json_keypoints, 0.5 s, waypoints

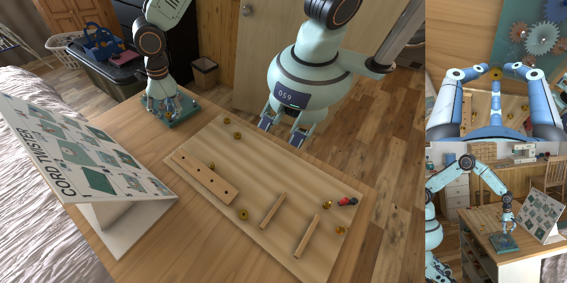R 467 -267 857, 1 -1 -100, -94 35 -1, 32, tips 0 -24 147, 21 12 147, -21 12 147. Base. Camera 741 173 1306, -47 -42 -78, -64 76 -2
{"arm": {"points": [466.8, -266.3, 976.6, 491.8, -276.1, 856.8, 442.9, -257.8, 856.5], "thumb": [0.0, -24.3, 147.1], "index": [21.0, 12.1, 147.0], "middle": [-20.7, 11.7, 146.7]}, "base": [0.0, 0.0, 0.000]}

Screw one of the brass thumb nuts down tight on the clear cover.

{"arm": {"points": [466.6, -266.6, 976.6, 491.1, -256.7, 856.7, 443.4, -277.7, 856.5], "thumb": [0.0, -24.1, 147.1], "index": [21.5, 12.1, 147.1], "middle": [-20.4, 11.7, 146.6]}, "base": [-0.3, -0.1, 0.000]}
